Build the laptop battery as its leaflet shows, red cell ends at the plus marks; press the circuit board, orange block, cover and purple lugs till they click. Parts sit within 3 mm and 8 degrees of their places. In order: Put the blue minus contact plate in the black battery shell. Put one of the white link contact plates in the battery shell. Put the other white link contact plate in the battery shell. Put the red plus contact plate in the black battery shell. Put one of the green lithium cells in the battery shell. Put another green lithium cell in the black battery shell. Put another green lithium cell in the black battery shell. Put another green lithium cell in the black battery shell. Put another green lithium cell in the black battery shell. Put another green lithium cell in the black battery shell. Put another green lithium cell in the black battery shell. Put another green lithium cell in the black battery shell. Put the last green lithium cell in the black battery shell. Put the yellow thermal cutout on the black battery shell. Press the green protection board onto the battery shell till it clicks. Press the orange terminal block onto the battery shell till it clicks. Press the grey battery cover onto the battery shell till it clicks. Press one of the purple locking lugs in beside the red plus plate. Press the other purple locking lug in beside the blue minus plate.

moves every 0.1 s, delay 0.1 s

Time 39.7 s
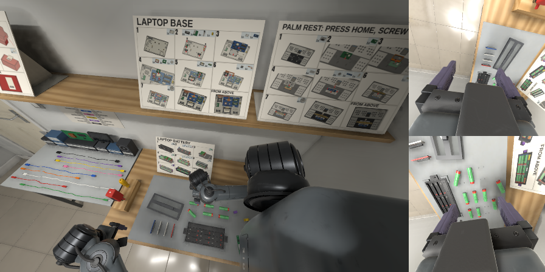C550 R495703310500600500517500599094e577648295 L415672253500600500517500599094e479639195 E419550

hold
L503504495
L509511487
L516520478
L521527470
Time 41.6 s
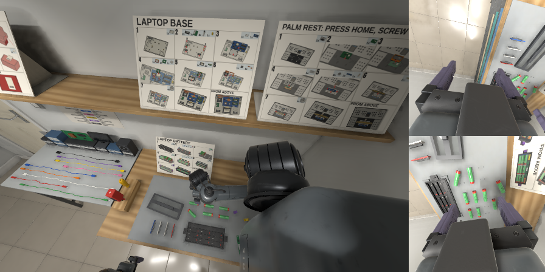C550 R495703311500600500517500599094e577648295 L432694229500600500517500599094e500653173 E419550

B502505480
B503506473
B503507467
B504508461
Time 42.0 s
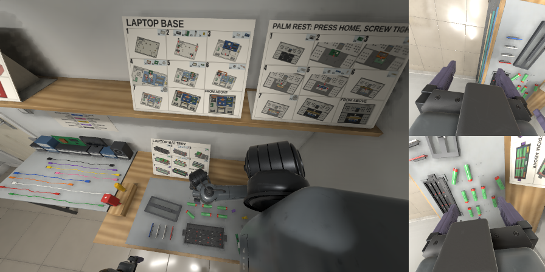C550 R493708312500600500517500599094e575652297 L430698230500600500517500599094e498658174 E419550

B505509455
B505510449
B506511444
B506512439
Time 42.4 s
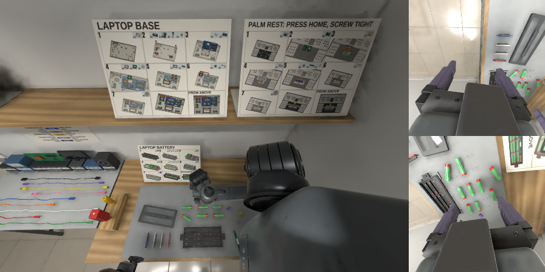C550 R495708313500600500520500598094e578652293 L429698233500600500520500598094e494658175 E419550

B507513435
B507514431
B508514427
B508515424
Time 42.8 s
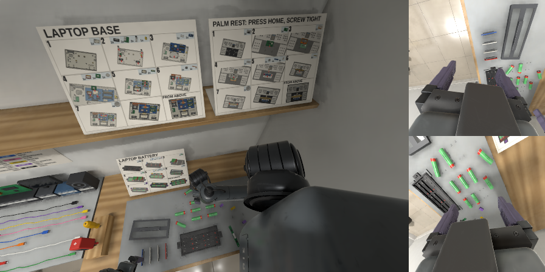C550 R492703312500600500518500598094e573648295 L427694230500600500518500598094e495654174 E419550

B508516422
B509516420
B509516419
B509516417
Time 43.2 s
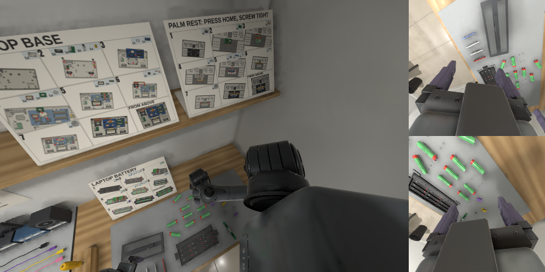C551 R496703311500600500519500598094e577648293 L430694230500600500520500598094e497653173 E419550

B509516417
B509516417
B509516418
B509516420
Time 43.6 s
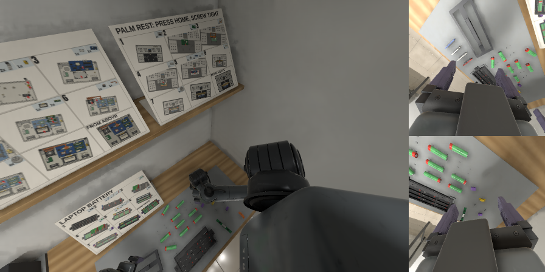C550 R496699314500600500521500598094e579644293 L429690235500600500521500598094e493650177 E419550

B508516421
B508516423
B508515426
B508514430
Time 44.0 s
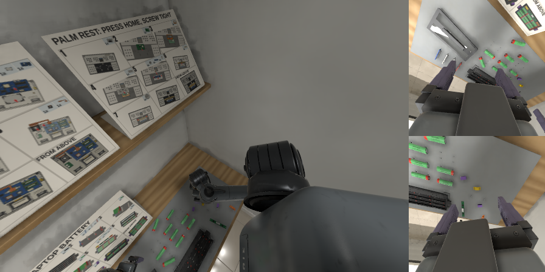C551 R496703311500600500522500598094e578648290 L428694232500600500522500598094e492654173 E419550

B507513434
B506512438
B506511442
B506511447
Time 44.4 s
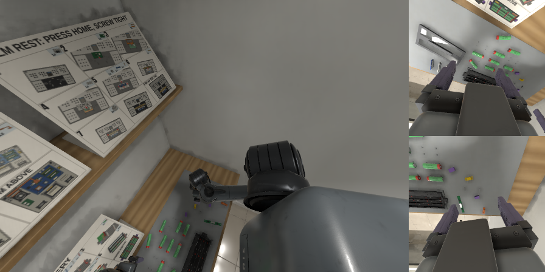C551 R494705310500600500521500598094e576650289 L427696230500600500521500598094e492655172 E419550

B505510453
B504508459
B503507465
B503506471
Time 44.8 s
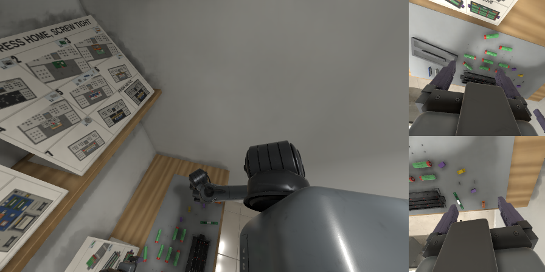C550 R491699309500600500517500598094e573644293 L428689227500600500518500598094e496649171 E419550

B502505477
B501503484
B501502491
hold
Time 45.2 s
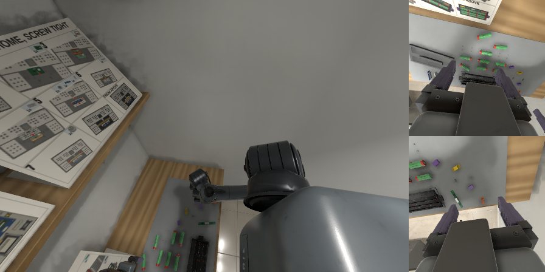C550 R491699309500600500517500599094e573644293 L428689227500600500517500599094e496649171 E419550

hold
hold
hold
hold
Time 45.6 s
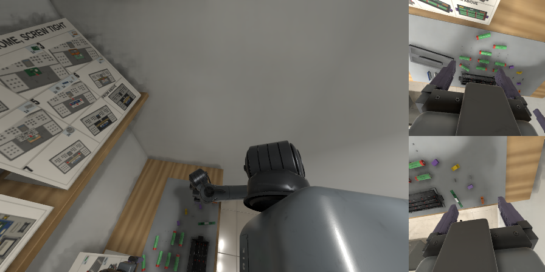C550 R491699309500600500516500599094e572644294 L428689226500600500516500599094e497649171 E419550

R500501500 L500501500
R500507500e500507500 L500507500e500507500
R500515500e500515501 L500515500e500515500
R500520500e500520501 L500520500e500520500
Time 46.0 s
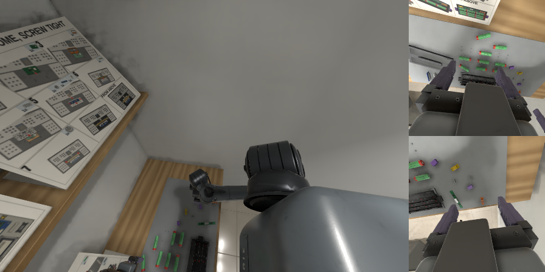C550 R492705311500600500517500598094e574649295 L428696229500600500518500598094e497654173 E419550

R500519500e501520501 L500519500e500520500
R500514500e501516502 L500514500e499516499
R500507500e501507502 L500507500e499508499
Le500501500
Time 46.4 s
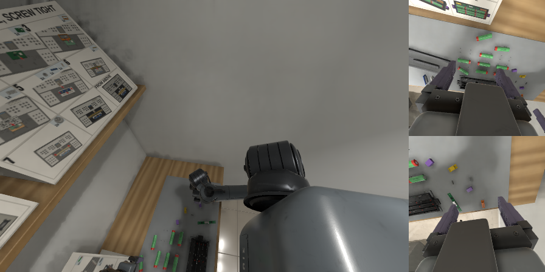C550 R491702313500600500516500599094e573647299 L429693231500600500516500599094e497653175 E419551

R500500500
hold
hold
L500500500 E502500
E514503
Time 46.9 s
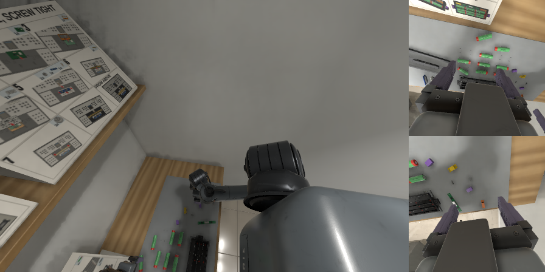C550 R491702313500600500516500599094e573647299 L428692231500600500516500599094e497652176 E419550

E539509
E570516
E601523
E627529
